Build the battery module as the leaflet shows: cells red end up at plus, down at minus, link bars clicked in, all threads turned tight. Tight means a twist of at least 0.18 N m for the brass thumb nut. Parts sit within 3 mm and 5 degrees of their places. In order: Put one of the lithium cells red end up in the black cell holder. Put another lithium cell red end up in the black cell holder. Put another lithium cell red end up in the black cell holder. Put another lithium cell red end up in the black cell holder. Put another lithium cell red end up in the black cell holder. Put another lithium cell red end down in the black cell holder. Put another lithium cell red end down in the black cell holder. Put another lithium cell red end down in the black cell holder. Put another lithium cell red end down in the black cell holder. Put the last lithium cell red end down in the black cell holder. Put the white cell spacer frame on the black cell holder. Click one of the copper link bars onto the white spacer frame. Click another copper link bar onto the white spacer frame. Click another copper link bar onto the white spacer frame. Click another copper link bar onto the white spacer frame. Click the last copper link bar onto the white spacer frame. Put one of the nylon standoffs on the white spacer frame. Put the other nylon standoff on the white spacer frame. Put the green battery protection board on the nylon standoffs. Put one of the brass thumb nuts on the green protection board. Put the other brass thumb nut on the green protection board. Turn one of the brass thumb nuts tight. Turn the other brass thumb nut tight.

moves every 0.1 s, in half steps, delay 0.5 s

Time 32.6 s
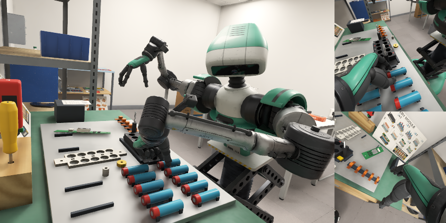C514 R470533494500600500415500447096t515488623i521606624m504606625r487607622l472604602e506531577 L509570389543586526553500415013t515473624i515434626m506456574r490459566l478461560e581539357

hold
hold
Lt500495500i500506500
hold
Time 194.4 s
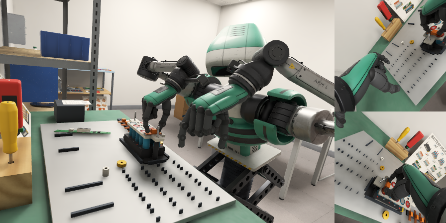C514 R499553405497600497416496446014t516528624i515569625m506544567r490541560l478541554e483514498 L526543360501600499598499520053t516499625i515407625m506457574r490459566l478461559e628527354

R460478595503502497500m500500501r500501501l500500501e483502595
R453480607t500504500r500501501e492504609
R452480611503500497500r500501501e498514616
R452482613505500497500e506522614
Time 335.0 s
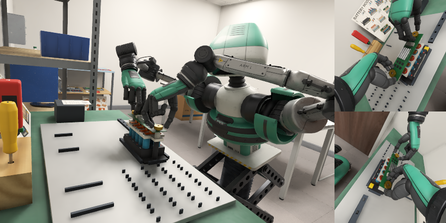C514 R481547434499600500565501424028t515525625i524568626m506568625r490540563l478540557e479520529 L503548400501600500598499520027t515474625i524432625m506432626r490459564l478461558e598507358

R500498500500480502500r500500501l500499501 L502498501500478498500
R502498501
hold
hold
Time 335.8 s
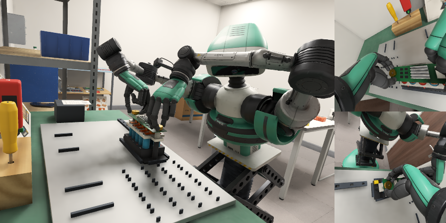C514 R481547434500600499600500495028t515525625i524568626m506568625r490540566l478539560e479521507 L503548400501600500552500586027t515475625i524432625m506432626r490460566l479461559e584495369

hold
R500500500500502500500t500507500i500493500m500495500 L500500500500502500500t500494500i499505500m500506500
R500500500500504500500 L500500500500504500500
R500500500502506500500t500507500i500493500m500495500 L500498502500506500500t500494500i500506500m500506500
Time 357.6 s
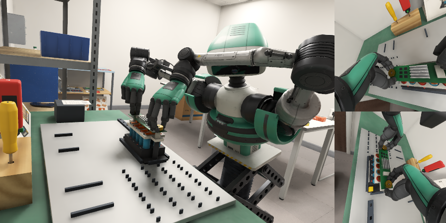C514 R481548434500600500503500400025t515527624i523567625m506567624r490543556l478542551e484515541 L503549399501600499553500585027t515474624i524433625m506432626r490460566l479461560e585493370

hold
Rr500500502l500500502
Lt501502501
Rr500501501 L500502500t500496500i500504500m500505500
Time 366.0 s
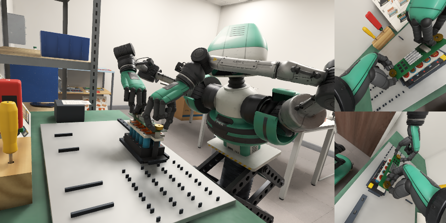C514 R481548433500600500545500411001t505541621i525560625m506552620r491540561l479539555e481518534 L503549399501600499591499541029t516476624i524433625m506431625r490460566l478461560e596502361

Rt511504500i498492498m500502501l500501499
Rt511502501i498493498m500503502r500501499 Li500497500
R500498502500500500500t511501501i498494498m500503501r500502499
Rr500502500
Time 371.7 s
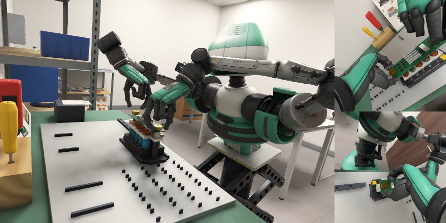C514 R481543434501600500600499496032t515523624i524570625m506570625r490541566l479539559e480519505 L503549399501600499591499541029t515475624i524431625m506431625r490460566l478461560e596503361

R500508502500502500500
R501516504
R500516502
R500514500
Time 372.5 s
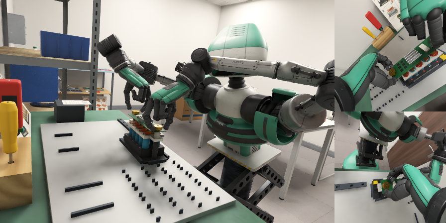C514 R481545434500600500600500495032t515523624i524570625m506570625r490541566l479539559e479521507 L503549399501600499591499541029t515475624i524431626m506431625r490460566l478461560e596502361

hold
hold
R502500500502500500500t500502500i500498500m500498500
Rt501508499i500497500m500496499r500500499
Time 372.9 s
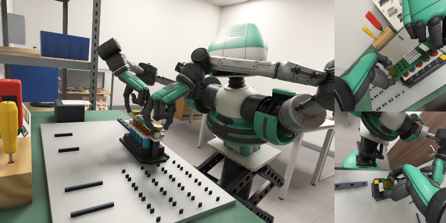C514 R481548434500600500600500495032t515523624i524570625m506570625r490541566l479539559e479522507 L503549399501600499591499541029t515475624i524431626m506431625r490460566l478461560e596502361

Rt500502500i500498500m500498500r500499500
Rt501509498i499495499m500495498r500500499l500500499
R500504502t500498500i500501500m500501500r500500501l500499500
Ri500501500
R502502500t500496501l500500501
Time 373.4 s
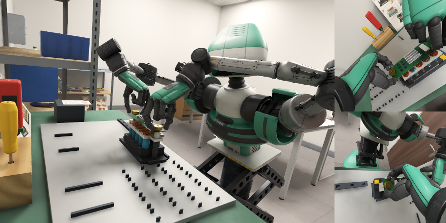C514 R481548434500600501600500495030t515524624i524569625m506569625r490541566l479539559e479522506 L503549399501600499591499541029t515475624i524431626m506431625r490460566l478461560e596502361

Rt500497501
Rt500497501i500502501m500501501
hold
R500504500500502500500t500501500i500499500m500498500
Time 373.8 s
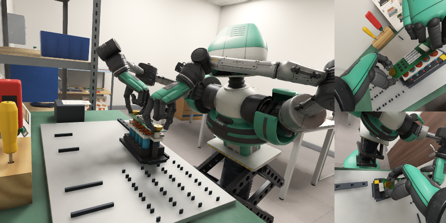C514 R481548434500600501600500495023t515528624i523566625m506566624r490540566l479539559e479522507 L503549399501600499591499541029t515475624i524431626m506431625r490460566l478461560e596502361

R500502500t500505500i500495500m500495500
R498500500500504500500t500506500
R498498500500506500500i500495500m500495500
R500500500500506500500t500500499i500495500m500495500
R502500501500506500500t501507498i500496499m500497499r500500499
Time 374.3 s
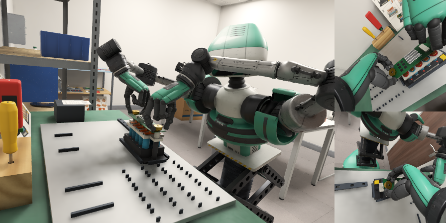C514 R481548434500600501600500495028t515525625i523568625m506568625r490540567l479539560e479522507 L503549399501600499591499541029t515475624i524431626m506431625r490460566l478461560e596502361

R500500502500508500500t502522493i498490497m499492496r500500497l500500498
R500500500500512500500t504535486i498486494m499487493l501500497
R500498500500518500500t504528490i498488496m499490495r500500497
R502498500500526500500t505527490i498487495m500489495r500500497l501501497e498496525
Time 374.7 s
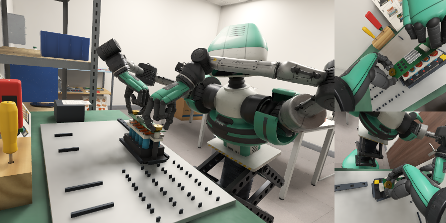C514 R481548434500600501600500492020t515528625i524564626m506563625r490540567l479539560e479522508 L503549399502600499591499541029t515475624i524431626m506431625r490460566l478461560e596502361

R502498500500532500500r500500497
R502498500498534500500t507530488i497486495m500487495r500500497l500500498
R500498500498534500500t509534485i497485494m499485493r500500497l500500498
R500498500500522500500t511537483i497483493m498483492l500500498
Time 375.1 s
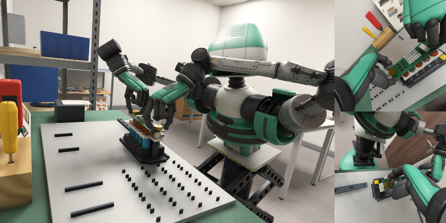C514 R481548434500600501599500484016t513530624i524562625m506561624r490540564l479539558e479522510 L503549399501600499591499541029t515475624i524431626m506431625r490460566l478461560e596502361

R502498500500510500500m498482491r500501497l500501498
R501498498t513536483l500501498
Rt514536483
R502498500500502500500r499501498l500501498
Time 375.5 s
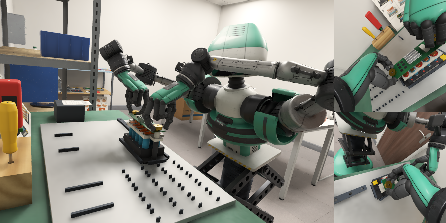C514 R481548434500600501592500462016t510530624i524561625m507562625r490540561l479540555e478522517 L503549399501600499591499541029t515475624i524431626m506431625r490460566l478461560e596502361

R502498500500504500500
Rt515537483r499501499
hold
R502498500500502500500
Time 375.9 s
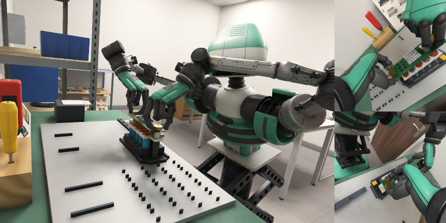C514 R481548434501600501589500455015t510531624i524560625m506562625r490541557l479541552e478522518 L503549399501600499591499541029t515475624i524431626m506431625r490460566l478461560e596502361

R502498500500504500500
Rt516537482i496483493r500501500
hold
R502498500500502500500
Rt517537482
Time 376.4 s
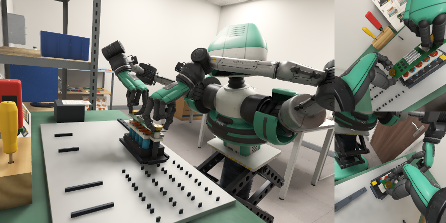C514 R481548434501600501589500454015t510531624i524560625m506562625r490542556l478542551e478522519 L503549399502600499591499541029t515475624i524431626m506431625r490460566l478461560e596502361

hold
hold
R502498500500508500500
R502498500500514500500e501494514
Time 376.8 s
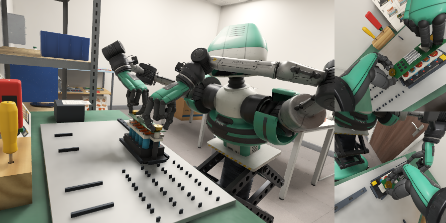C514 R481548434501600501588500453015t510531624i524561625m506562625r490543556l478542551e478522519 L503549399502600499591499541029t515475624i524431626m506431625r490460566l478461560e596502361

R502498500500514500500
R502498500500510500500t517538481i497482492
R502498500500508500500
R502498501500506502500
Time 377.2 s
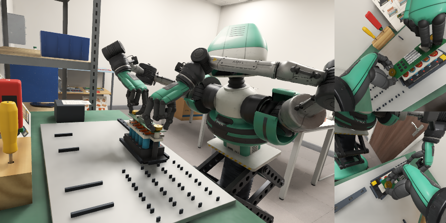C514 R481548434501600501588500452015t512530624i524561625m506561625r490543556l478542551e478522519 L503549399502600499591499541029t515475624i524431626m506431625r490460566l478461560e596502361

R502498501500504500500
R502498501500504500500
hold
Rt517537481i496480491
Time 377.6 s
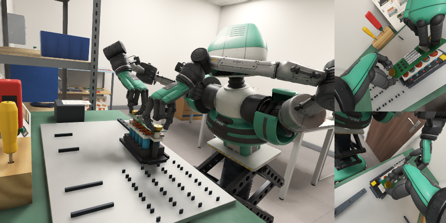C514 R481548434501600501584500445015t512530624i524561625m506561625r490543556l478542551e478521521 L503549399502600499591499541029t515475624i524431626m506431625r490460566l478461560e596502361

R502498501500500500500
Rt514536482i494477490m500489494
Rt512536482i493476490m500491496
Li500498500
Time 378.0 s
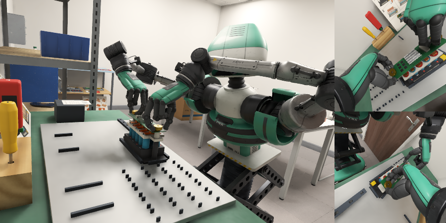C514 R481548434500600501582500443015t514531624i525562625m506560624r490543556l478542551e478521522 L503549399502600499591499541029t515475624i524431625m506431625r490460566l478461560e596502361

Rt510531486i497481493m500493497
Rt504514496i496492498m500498499
Rt499499500i497501500m500501500 Li500497501
Ri499501500m500502500
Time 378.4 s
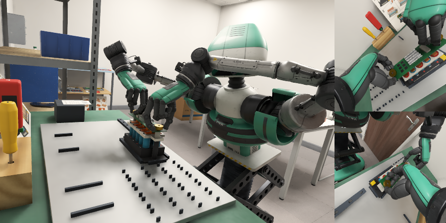C514 R480548434500600500583500444013t517532624i524564625m506555623r490543556l478542551e478521521 L503549399501600499591499541028t515475624i524432625m506431625r490460566l478461560e596502361

Rt500498500i499502500m500502500
Rt501499500i499502500m500503500
Rt501496499i499505499m500506500
Rt500495500i500506500m501511502r500498504l500499501
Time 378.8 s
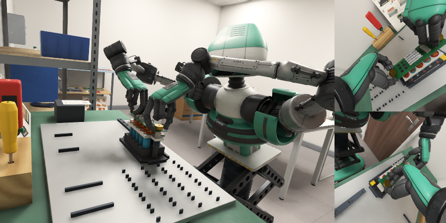C514 R480548433500600500582500443014t518531624i524565626m506555623r490543556l478542551e478521521 L503549399501600499591499541029t515475624i524432625m506431625r490460566l478461560e596502361

Rt499495500i500504500m501513502r500499504l500498505
Rt498498500i501499500m501510502r500498507l500499504
Rt499500500m500503501l501499506 Li500501499
Rt499501500r500499505
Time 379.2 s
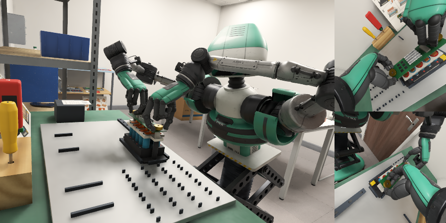C514 R480548433500600500582500443021t517527624i523568626m505559623r490543556l478542551e478521522 L503549399501600499591499541029t515475624i524430626m506431625r490460566l478461560e596502361

Rr500500502l501499504 Li500501500
Rm500501501r500500502l500500502
hold
Ri500499500m500500501
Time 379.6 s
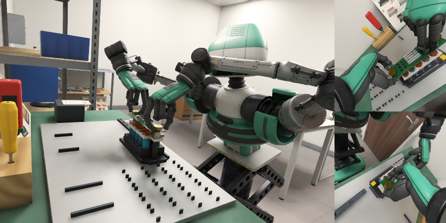C514 R481548434500600500582500443031t515524624i524570625m506569625r490540563l478540555e478521522 L503549399501600499591499541030t515475624i524430626m506431625r490460566l478461560e596502361

R500502500500502500500t500506500i500493500m500494500
R502502500500504500500t500511500i500490500m500495500
R502500501500506500500i500495500m500495500
R500498502500506500500t500498500i500495500m500495500
R502500500500506500500t501505498i499497499m500498499
R502500500500508500500t502519494i498489497m499491496r500500498l501500498
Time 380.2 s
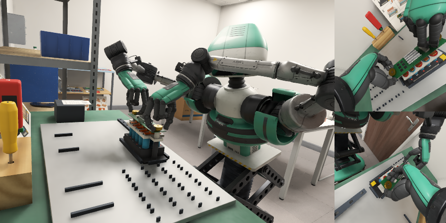C514 R481547434500600500582500443029t515524624i524569625m506568625r490540566l478539559e478521522 L503549399501600499591499541029t515475624i524431626m506431625r490460566l478461560e596502361

R500500500500512500500t504534486i497485494m499487493r500500497
R500500500500516500500t505539483i497483493m499485492l501500497
R500498500500526500500i497482493m499484492r500500497
R500498500500536500500m499483492r500500497l501500498
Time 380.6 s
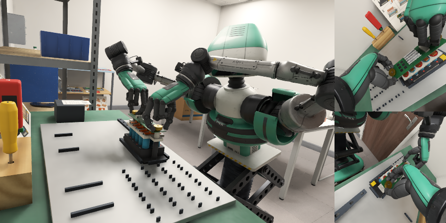C514 R481548434501600500580500440020t514527625i524562626m506563626r490540566l478539559e478522523 L503549399501600499591499541029t515475624i524431626m506431625r490460566l478461560e596502361

R500498500500542502500l500500498e507492535
R502498500500542500500i496482492r500500497l500500498
R501498498498530500500
R500498498500516500500t511535484r500501497l500501498
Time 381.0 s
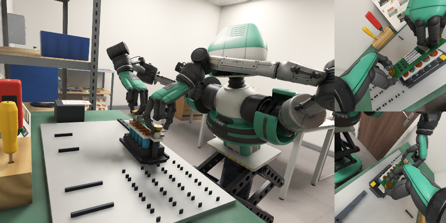C514 R481548434501600501573500432016t514530624i524560625m506562625r490540563l479539557e479522527 L503549399501600499591499541029t515475624i524431626m506431625r490460566l478461560e596502361

R500498498500508500500t512534484i494485493l500501498
R500498498500506500500
Rt513533486m501485493r500501498l500501498
Rt514533485i496483493
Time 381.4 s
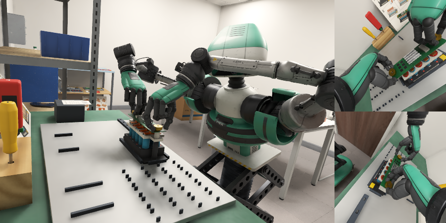C514 R481548434501600501550500413013t510532623i526559625m504561624r490540560l479540554e480521533 L503549399501600499591499541029t515475624i524431626m506431625r490460566l478461560e596502361

Rt515534484m501484492r500501499l500501499
hold
R500498500500502502500t515534485r499502499
R500498500500510502500
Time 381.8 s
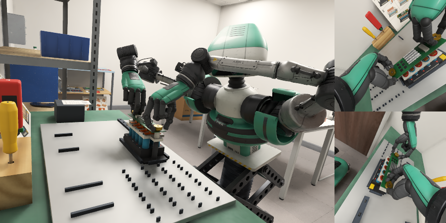C514 R481548434501600501544500410014t509532623i524559625m504561625r490541558l478541552e480520534 L503549399501600499591499541029t515475624i524431626m506431625r490460566l478461560e596502361

R500500500500518500500e505488513
R500500500500516500500t514533486m499484493
R500500500500510500500t515532486
R500498500500506500500
R498498499500506500500i497483493m500484492
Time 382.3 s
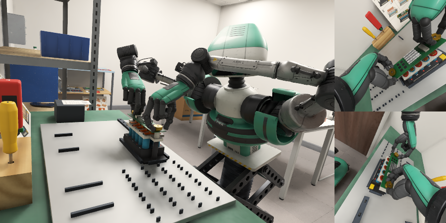C514 R481548434501600501543500410014t511531624i524560625m506562625r490543556l478542551e480520534 L503549399501600499591499541029t515475624i524431626m506431625r490460566l478461560e596502361

R498500499500508500500t515533485
R500500498500508500500
Rt515532486
hold
